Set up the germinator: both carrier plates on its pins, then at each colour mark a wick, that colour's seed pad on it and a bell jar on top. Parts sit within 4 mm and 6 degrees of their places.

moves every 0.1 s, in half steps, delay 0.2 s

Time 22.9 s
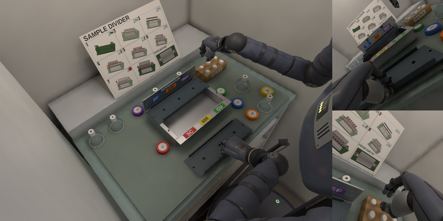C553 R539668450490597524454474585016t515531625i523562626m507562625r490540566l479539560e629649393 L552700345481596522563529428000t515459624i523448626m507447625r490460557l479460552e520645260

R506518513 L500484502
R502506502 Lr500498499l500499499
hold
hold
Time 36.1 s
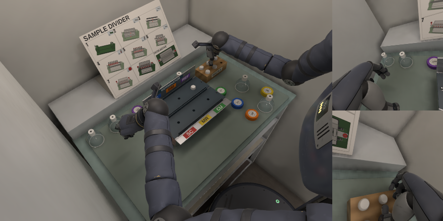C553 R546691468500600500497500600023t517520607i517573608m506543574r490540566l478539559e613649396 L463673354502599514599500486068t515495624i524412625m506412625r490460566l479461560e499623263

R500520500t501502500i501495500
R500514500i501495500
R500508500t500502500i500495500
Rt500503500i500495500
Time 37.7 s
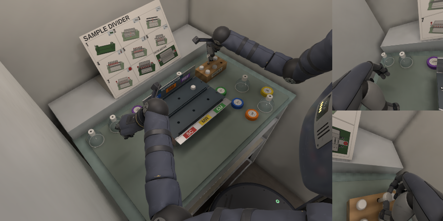C553 R544680465500600500492500600009t518529607i518563608m506543567r490540559l479540554e614648398 L463673354502599514599500486068t515495624i524412625m506412625r490460566l479461560e499623263

R468462425500464500500
R465474420498462500500m500501498r500501498l500501499
R465482422498462500500e512500498
R465488422500462500500
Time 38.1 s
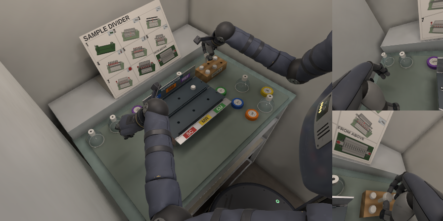C553 R539672452500600501471499596009t518529607i518563608m506543564r490541557l478541552e616648397 L463673354502599514599500486068t515495624i524412625m506412625r490460566l479461560e499623263

R465490422500462500500m500501499r499501499l500501499
R465494420498462500500
R467496420498462500500
R467498420498462500500
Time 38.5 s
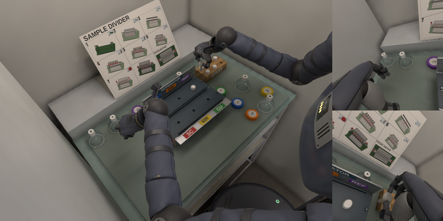C553 R531669435500600501445500584010t518529607i518563608m506545563r490542556l478542551e618649396 L463673354502599514599500486068t515495624i524412625m506412625r490460566l479461560e499623263

R465500422500464500500
R465502422500464502500
R465502422498462502500
R465504422498462500500
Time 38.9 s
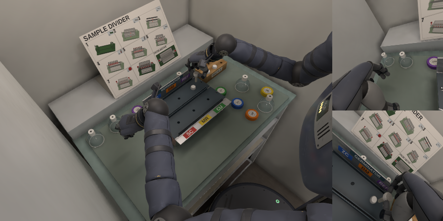C553 R523669417501600501424500565010t518529607i518563608m506545562r489543555l478542551e617649395 L463673354502599514599500486068t515495624i524412625m506412625r490460566l479461560e499623263

R465506422500462500500
R467508422500462500500
R467508422500462502500
R465512422498462502500
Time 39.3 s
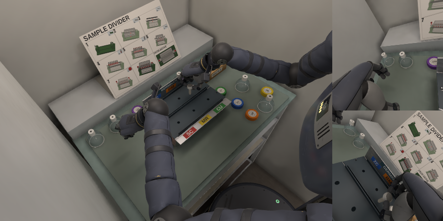C553 R516670400501600501409500541010t518529607i518563608m506545562r489543555l478542551e614650394 L463673354502599514599500486068t515495624i524412625m506412625r490460566l479461560e499623263

R465514422498464500500
R467516424500466500500
R470518431500468500500
R479522448500474500500
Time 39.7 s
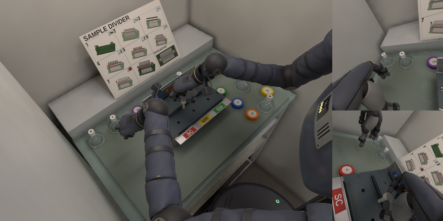C553 R508673383500600500401500514010t518529607i518563608m506545562r489543555l478542551e608651392 L463673354502599514599500486068t515495624i524412625m506412625r490460566l479461560e499623263

R487520466498482502500
R494512485
hold
R500500500500500500500
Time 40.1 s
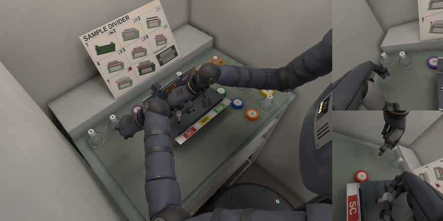C553 R504677373500600500400500497010t518529607i518563608m506545562r489543555l478542551e603651391 L463673354502599514599500486068t515495624i524412625m506412625r490460566l479461560e499623263

R500500500
R500502500
R500510500501500504500
R502518500505500507500
R502524500
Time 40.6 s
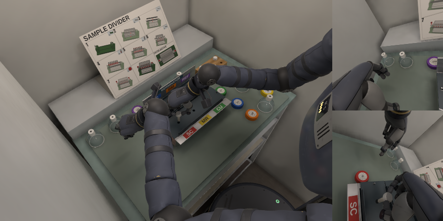C553 R503678373500600500400500497010t518529607i518563608m506545562r489543555l478542551e603651390 L463673354502599514599500486068t515495624i524412625m506412625r490460566l479461560e499623263

R500526500
R500534500
R500544500
R500540500
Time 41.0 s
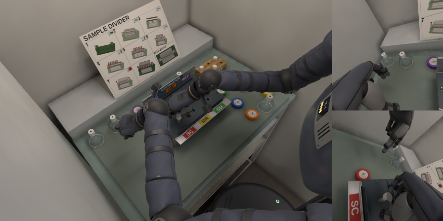C553 R504683373497600502400497497010t518529607i518563608m506545562r489543555l478542551e605652389 L463673354502599514599500486068t515495624i524412625m506412625r490460566l479461560e499623263

R500530500
R500518498
R500510498
hold
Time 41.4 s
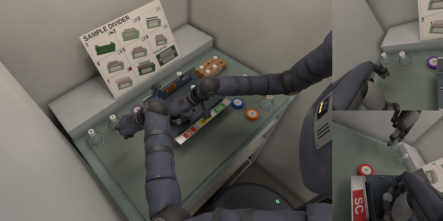C553 R503691373497600502400497497010t518529607i518563608m506545562r489543555l478542551e607653387 L463673354502599514599500486068t515495624i524412625m506412625r490460566l479461560e499623263

hold
Rt500502499i501496498
R502502500t500500501i500499500 L502502500
Rt500498500i500501500 L508510499
R502500500t500496501i500503500 L518520499
R502486500t499496500i499504500 L535534497
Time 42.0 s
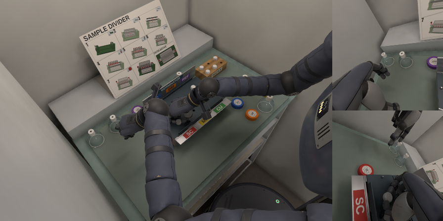C553 R503691373497600502400497497011t518529607i518564608m506545562r489543555l478542551e607653387 L464673354502599514599500486068t515495624i524412625m506412625r490460566l479461560e499623263

R499470506t499492500i499509499m500499503r500499502l500499501 L547544495e513522492
R498454526500496500500t499494500m500499506r500498506l501497503 L556554492e518526490
R499448548502490500500t500497500r500499505l501499504 L560558491
R498446572504484501500i500501500m500500506l500500505 L560558492
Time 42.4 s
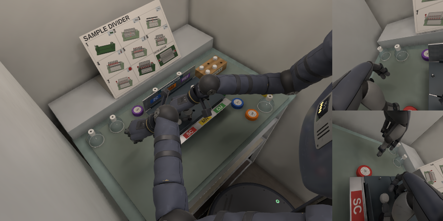C553 R504687374497600502400497496021t517522607i517571608m506544564r490542557l478541551e607653388 L472681353502599514599500486068t515495624i524412625m506412625r490460566l479461560e501627262

R502452587504482499500m500500506r500499505l501499504 L551552495
R505458594504480499500l501499504 L539540498
R509462594504480501500 L527526498
R514466597504480501500m500500501r500500502l500500502 L512512498
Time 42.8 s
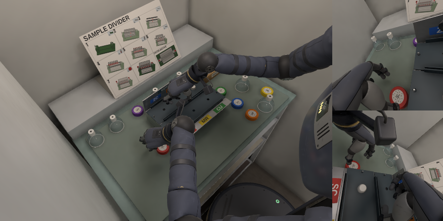C553 R504676390497600505401498485023t517520607i517574607m506544572r490540563l478539557e606646401 L484693352502599514599500486068t515495624i524412625m506412625r490460566l479461560e507634260

R520470596504478501500
R524476597504478501500 L500500498
R528480597504478501500
R535486594506478501500
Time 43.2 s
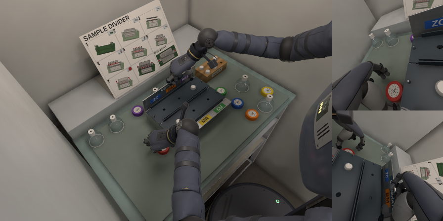C553 R507669411496600507405498469023t517520607i517574607m506544574r490540566l478539560e609636413 L486695351502599514599500486068t515495624i524412625m506412625r490460566l479461560e509636260

R541490593506478501500
R545498591504478501500
R550504590504478501500
R554518585506478503500
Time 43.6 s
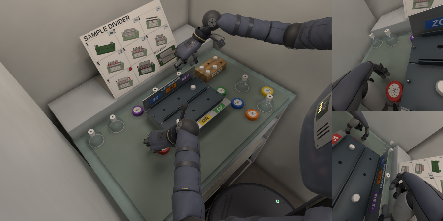C553 R515666432494599510411499453023t517520607i517573607m506544574r490540566l478539560e613627421 L486695351502599514599500486068t515495624i524412625m506412625r490460566l479461560e509636260

R557530579506478503500
R554546571504480501500
R550560562504484501500
R536572544504488501500
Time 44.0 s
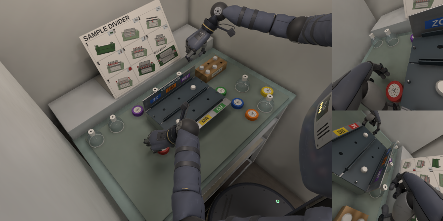C553 R527671450490599512420499440023t517520607i517573607m506544574r490540566l478539560e617623424 L486695351502599514599500486068t515495624i524412625m506412625r490460566l479461560e509636260

R524576528504492501500
R512564512
R505544505
R502522500
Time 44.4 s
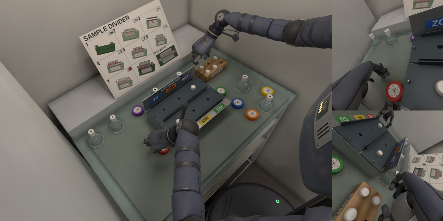C553 R534687459488599513425500434023t517520607i517573607m506544574r490540566l478539560e615625422 L486695351502599514599500486068t515495624i524412625m506412625r490460566l479461560e509636260

hold
hold
hold
R500512498t500505499i500495500
R500522498
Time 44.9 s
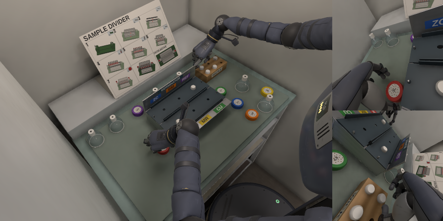C553 R534691459488598513425500434023t517520607i517573607m506544574r490540566l478539560e613627421 L486695351502599514599500486068t515495624i524412625m506412625r490460566l479461560e509636260

R500524498t500504500i500495501
R500520500t500502500i500495500
R500514500i500495500
R500508500t501502500i501495500
